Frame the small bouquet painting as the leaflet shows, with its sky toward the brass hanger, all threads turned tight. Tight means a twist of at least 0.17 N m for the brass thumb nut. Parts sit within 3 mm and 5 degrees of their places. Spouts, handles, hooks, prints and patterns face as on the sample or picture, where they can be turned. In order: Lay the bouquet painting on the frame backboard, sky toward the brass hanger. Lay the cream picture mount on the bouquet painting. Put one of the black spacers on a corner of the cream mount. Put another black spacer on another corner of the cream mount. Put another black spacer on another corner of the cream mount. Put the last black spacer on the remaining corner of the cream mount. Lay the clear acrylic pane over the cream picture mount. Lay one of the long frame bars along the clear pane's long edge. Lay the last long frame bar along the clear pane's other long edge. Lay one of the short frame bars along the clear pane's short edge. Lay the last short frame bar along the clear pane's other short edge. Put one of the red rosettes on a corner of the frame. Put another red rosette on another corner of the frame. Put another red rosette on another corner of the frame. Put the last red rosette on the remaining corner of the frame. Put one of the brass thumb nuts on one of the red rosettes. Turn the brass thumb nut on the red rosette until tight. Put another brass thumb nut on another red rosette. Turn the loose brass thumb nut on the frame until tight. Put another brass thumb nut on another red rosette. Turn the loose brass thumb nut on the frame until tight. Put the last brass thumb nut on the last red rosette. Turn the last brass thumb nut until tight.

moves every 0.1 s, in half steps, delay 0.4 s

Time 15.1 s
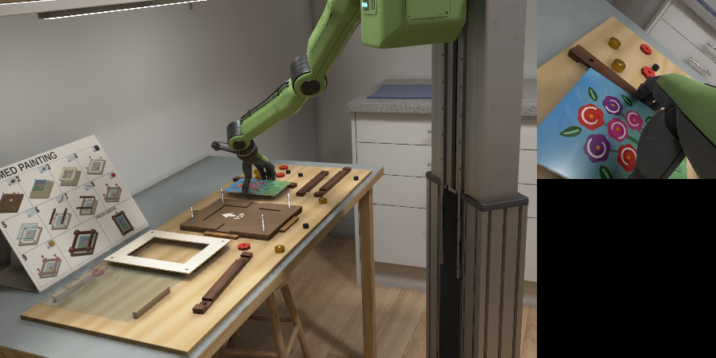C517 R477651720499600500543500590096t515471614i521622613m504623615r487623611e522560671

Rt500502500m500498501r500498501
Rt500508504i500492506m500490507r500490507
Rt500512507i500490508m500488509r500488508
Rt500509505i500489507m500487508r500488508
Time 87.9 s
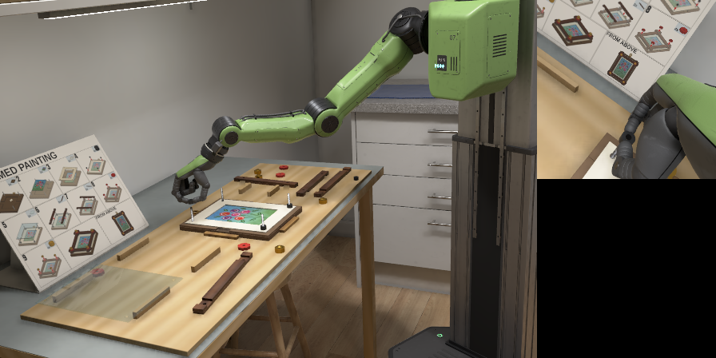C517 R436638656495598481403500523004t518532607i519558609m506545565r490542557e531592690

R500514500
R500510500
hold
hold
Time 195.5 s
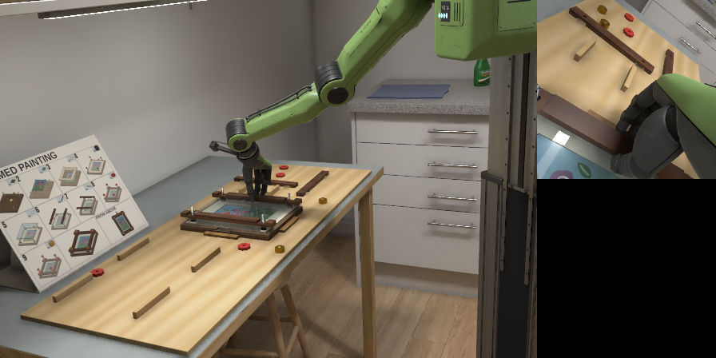C517 R480643682497600496546505589029t514523625i524566626m506567625r490542557e536562648

R500488500502500500500r500500503
R500474500504500499500t500501500
R500462500505500497500
R500454500505500497500
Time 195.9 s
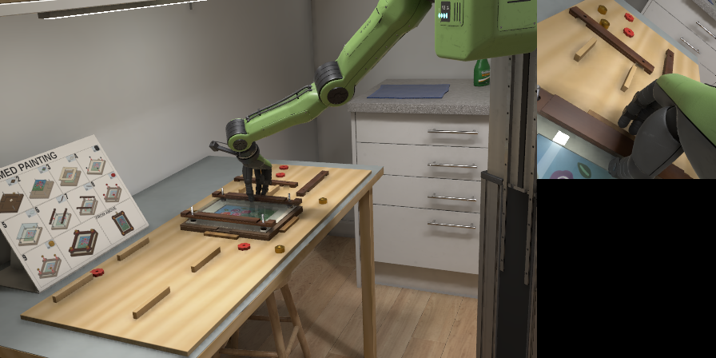C517 R480643682497600496546505589039t515520625i524573626m506573625r490540564e536562648

R498456498505500497500
R500464498505500497500
R500480498
hold
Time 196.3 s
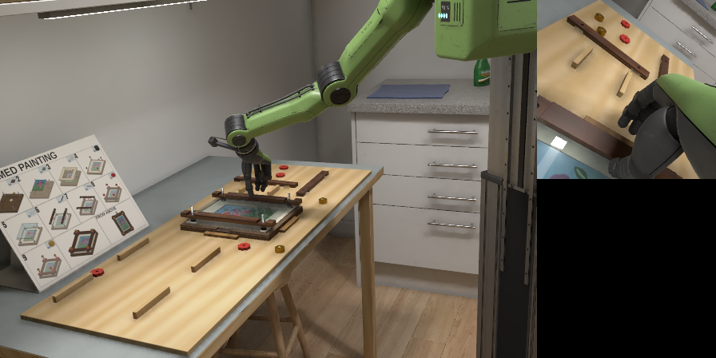C517 R480637682498600499546502589038t515520625i524573626m506573625r490540566e539563651

hold
R500500500
hold
hold
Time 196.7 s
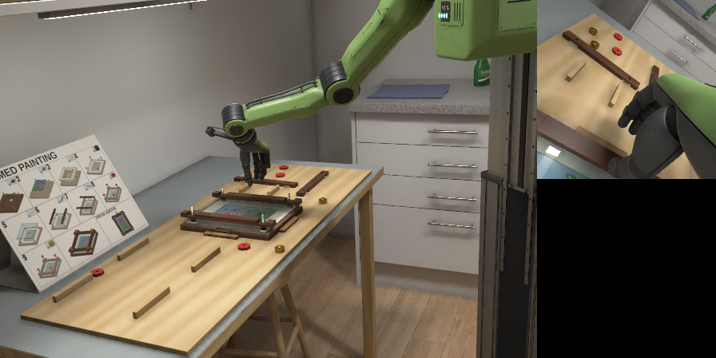C517 R480631682500600501546499589038t515520625i524573626m506573625r490540566e540563653

B500500503
B500500513
B500500527
R499498496 B500500541
B500500552
R499500496500498500500 B500500562
B500500568
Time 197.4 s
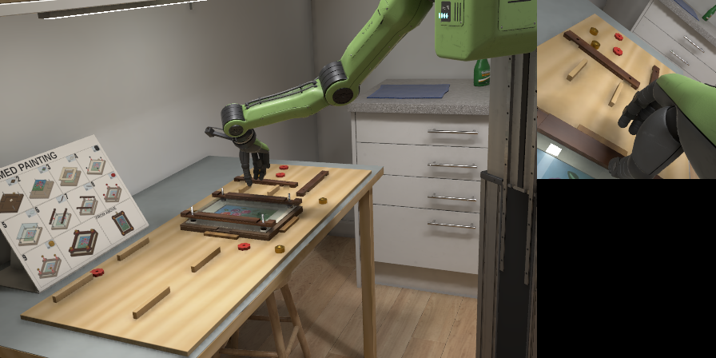C517 R477631679499600501544499590038t515520625i524573626m506573625r490540566e537563650

B501500573
B501500574
R501498498 B501500574
B501500570
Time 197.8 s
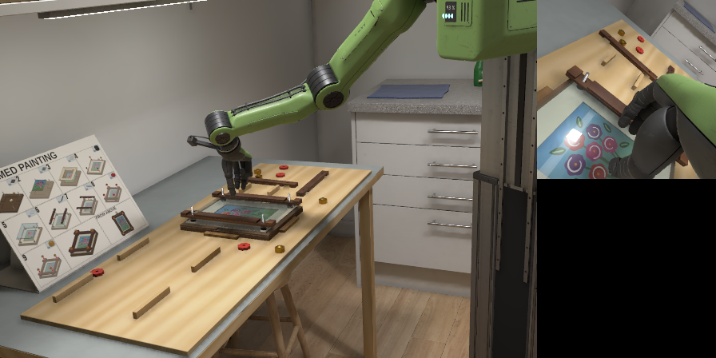C517 R464631654499600501528499596038t515520625i524573626m506573625r490540566e527563634

B501500562
B501500553
R500500503 B501500542
B501500530
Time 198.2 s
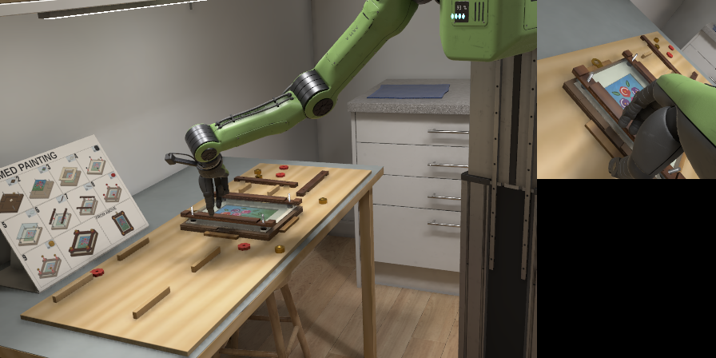C517 R452630618499600501506499600038t515520625i524573626m506573625r490540566e519563613

R499502501 B501500516
R499502504500502500500 B498500503
R500500503 B489500495
B475500488
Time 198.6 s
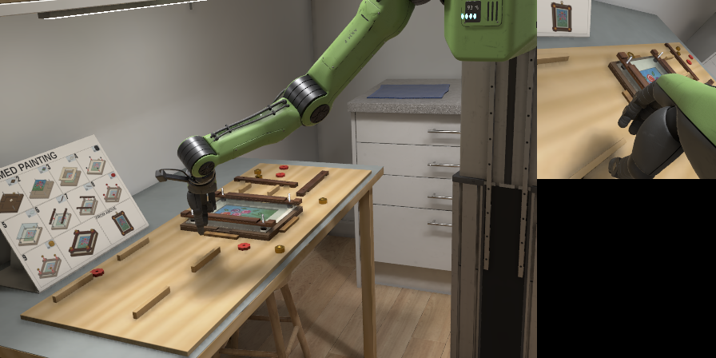C517 R450630593499600501491499600038t515520625i524573626m506573625r490540566e516563600

B462501479
R504496507 B451502471
B444502469
R500498503 B439503469
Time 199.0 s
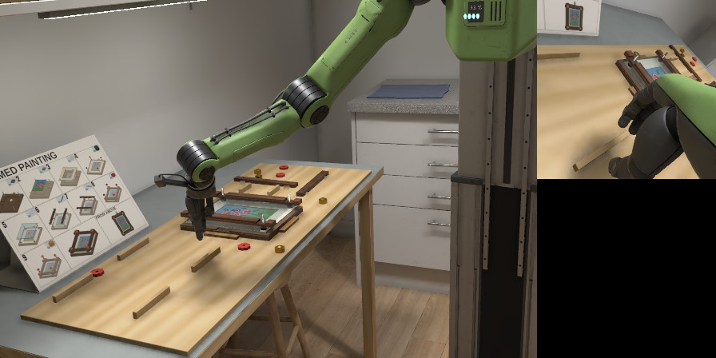C517 R451631592499600502489498599038t515520625i524573626m506573625r490540566e518563603

B438503468
R501500498 B439503471
B444503475
B451503479
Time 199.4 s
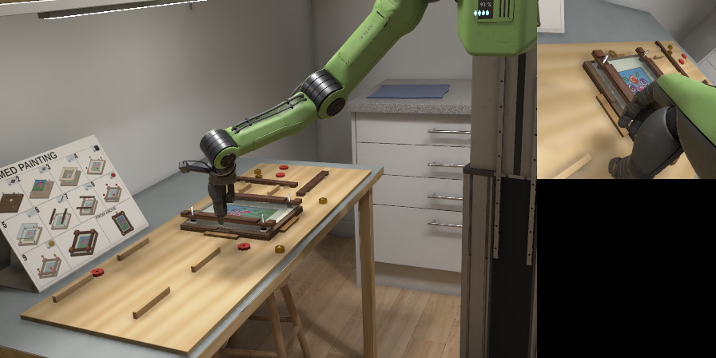C517 R465631621499600501496499600038t515520625i524573626m506573625r490540566e534563628

B462502484
R497500493 B474502491
B487502496
R496502495
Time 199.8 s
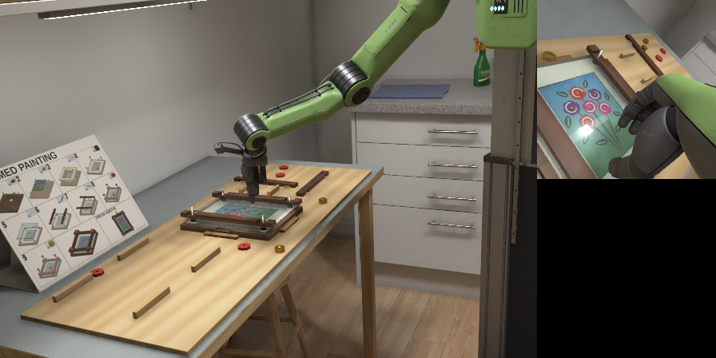C517 R484630654499600501504499600038t515520625i524573626m506573625r490540566e552563654

hold
hold
hold
hold
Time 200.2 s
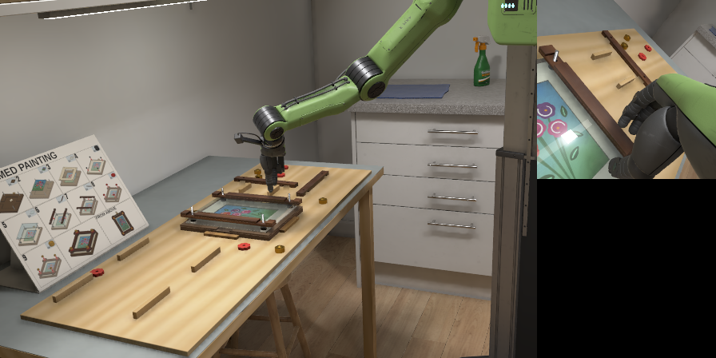C517 R491630665499600501507499600038t515520625i524573626m506573625r490540566e558563662

R505498525504496505500 B500500500
R509498550510492510500
R518494576515488513500
R525488590519482515500
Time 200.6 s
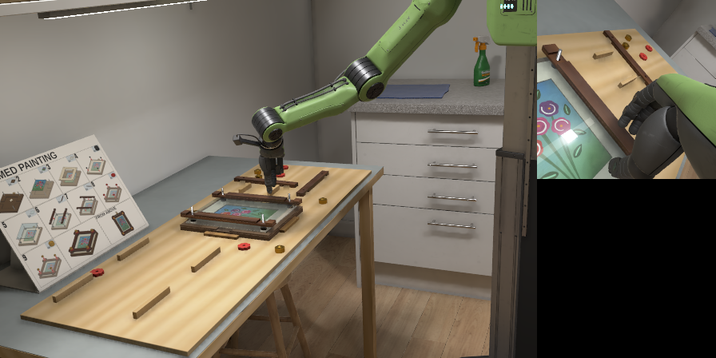C517 R491631664499600501506499600038t515520625i524573626m506573625r490540566e558563661

R531486592520476516500
R533486586519472515500
R530488579516470511500
R530492577514468507500
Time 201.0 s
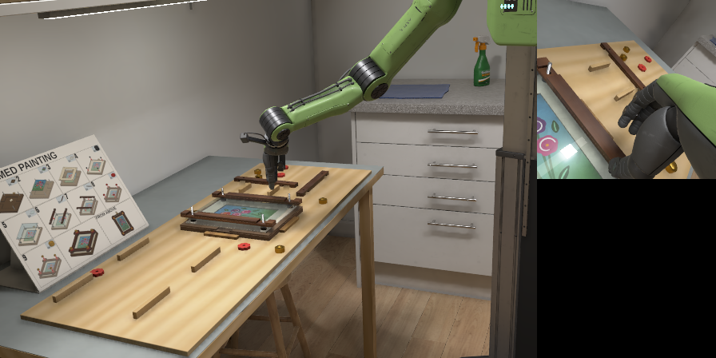C517 R493630676491599510500490599038t515520625i524573626m506573625r490540566e565564677

R530496572512466504500
R530498569509464501500
R529502564507464497500
R528504558505466493500
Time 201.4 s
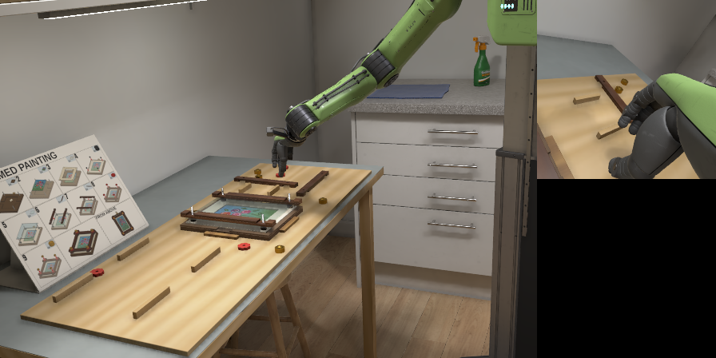C517 R499627695478596519480476595038t515520625i524573626m506573625r490540566e575557699

R528506554502466490500
R529510549500466486500
R531514543500470483500
R533518540496472481500
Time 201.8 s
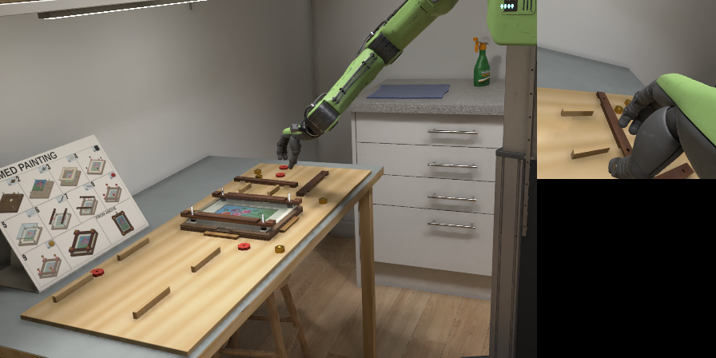C517 R505627710473594519456471585038t515520625i524573626m506573625r490540566e579542714

R533520540496472478500
R535520541495472475500
R536520539494474477500
R533522537494476477500
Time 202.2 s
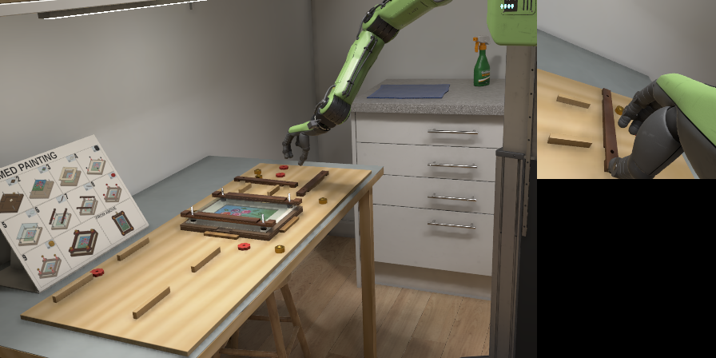C517 R512629720479597513434477571038t515520625i524573626m506573625r490540566e578529720

R527530531494478481500
R520536524494482488500
R514536512495486494500
R507532500497492498500
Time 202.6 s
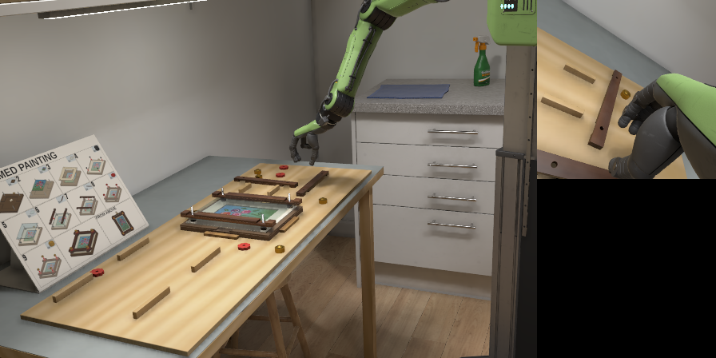C517 R519633728495600506418492556038t515520625i524573626m506573625r490540566e577523722

R503520495
hold
R498500499500500500500
hold
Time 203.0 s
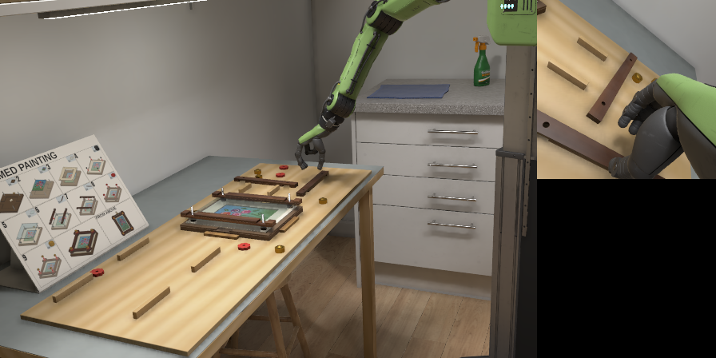C517 R524641732502600501411501545038t515520625i524573626m506573625r490540566e584531722

hold
hold
hold
hold
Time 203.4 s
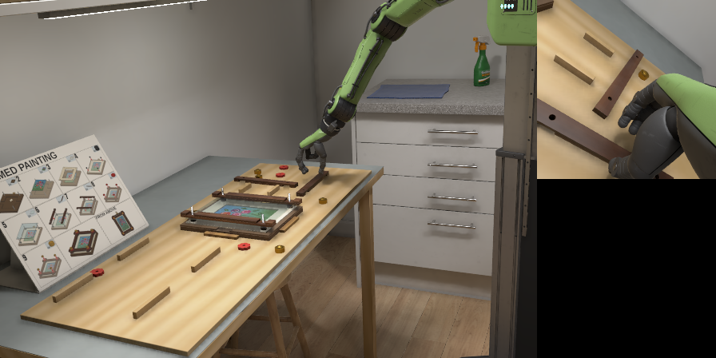C517 R524643732502600501411501545038t515520625i524573626m506573625r490540566e585532722

R499500497
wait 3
R501512503500498500500
R501524503499498502500
R500530500499498502500
R498532499499496502500
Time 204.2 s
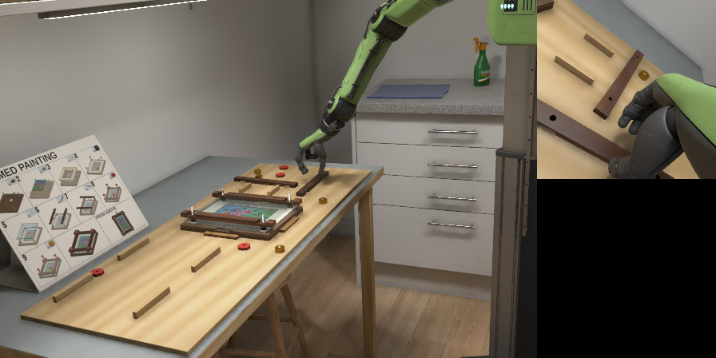C517 R524643731502600501411501545038t515520625i524573626m506573625r490540566e585533722

R498528499
R499520497
R499510497
R500504500500500500500
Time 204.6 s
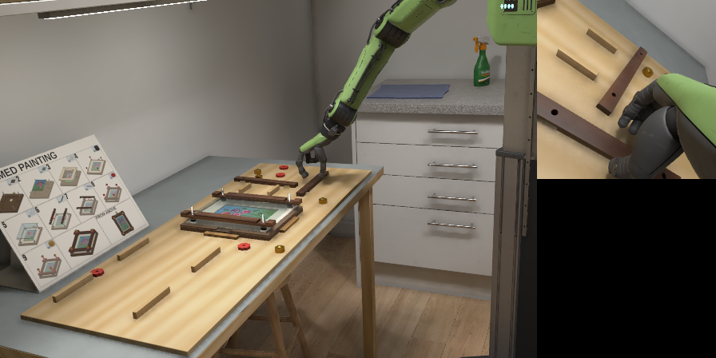C517 R524648732501600500410501543038t515520625i524573626m506573625r490540566e588541719

hold
Rt501500500
Rt500505500i500495500m500496500
Rm500495500
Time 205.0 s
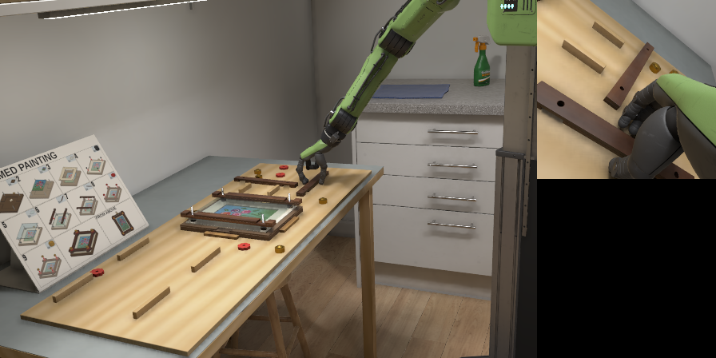C517 R524651731500600500409500542038t515520625i524573626m506573625r490540566e589544717

Rt500506500i500494500m500495500
Rt500506500i500494500m500495500
Ri500494500m500495500
Rt500506500i500494500m500495500
Rt500507500i500494500m500495500
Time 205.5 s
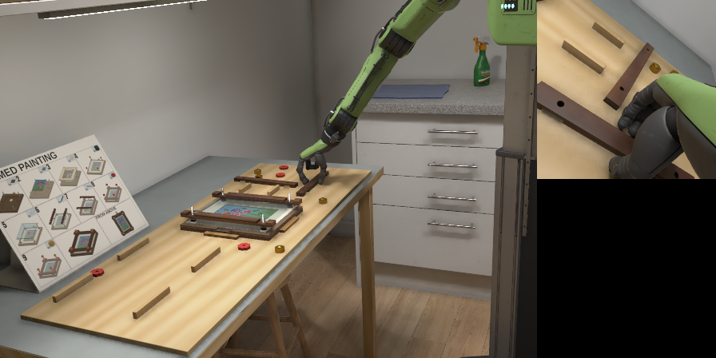C517 R524651731500600500409500542032t515523625i524570626m506569625r490540566e589544717

Rt500507499i500494500m500495500
Rt500505499i500498500m500499500
Rt501510497i499496498m500498498r500500499
Rt501516495i499494497m500495497r500500497
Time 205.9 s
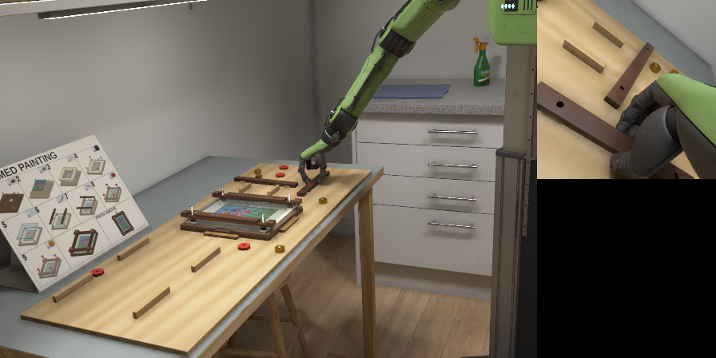C517 R524651731501600500409500542023t515526625i524563626m506564625r490540566e589544717

Rt502519494i499493497m500493497
Rt502518495i499492497r500500497
Rt502517496r500500497
R497498501i498492498r500500497
